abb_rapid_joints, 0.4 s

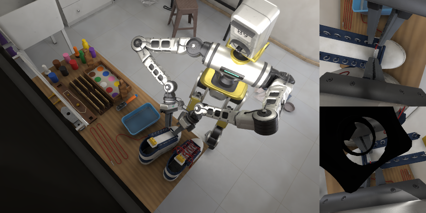R joints 50 74 -81 141 17 -47 9, 389 -175 866, 68 35 -65, 74 -30 61, 13. L joints 105 -5 -123 106 50 -51 19, 411 -119 859, 52 -33 -79, -73 31 -61, 3. Torso joints 372. Base. Camera 823 -51 1859, -45 -19 -87, -48 88 5
T_ROB_R: MoveAbsJ [50.0,74.1,-81.4,140.5,16.7,-46.9,9.0], vmax, fine, tool0;
T_ROB_R: g_MoveTo 13.2;
T_ROB_L: MoveAbsJ [105.5,-4.6,-123.0,105.7,49.6,-50.6,19.2], vmax, fine, tool0;
T_ROB_L: g_MoveTo 3.1;
Set_torso [371.7];
Set_base [0.0,0.0,0.0];

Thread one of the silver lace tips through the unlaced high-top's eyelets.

T_ROB_R: MoveAbsJ [50.8,69.0,-80.7,142.0,17.1,-53.6,9.7], vmax, fine, tool0;
T_ROB_L: MoveAbsJ [106.6,-1.3,-122.5,109.2,48.1,-49.4,19.3], vmax, fine, tool0;
T_ROB_L: g_MoveTo 0.0;
